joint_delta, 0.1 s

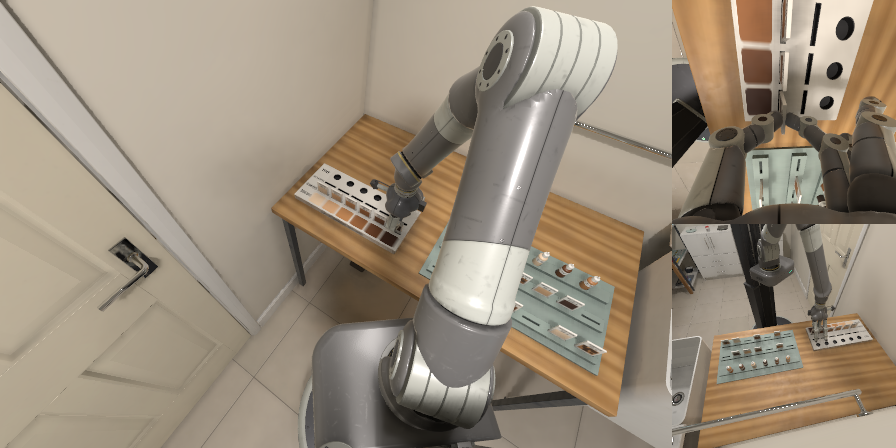R joints 23 37 16 121 -43 24 56, 528 -93 94, 9 -7 -99, 77 -63 12, 0, tips 0 -13 175, 30 106 172, 0 10 177, -30 96 176. Torso joints 797. Base. Camera 10 151 893, 55 -5 -84, -9 -100 0

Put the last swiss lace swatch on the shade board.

R491510490498497488510500t500512495i500503498m500479490r500500500 B500500500
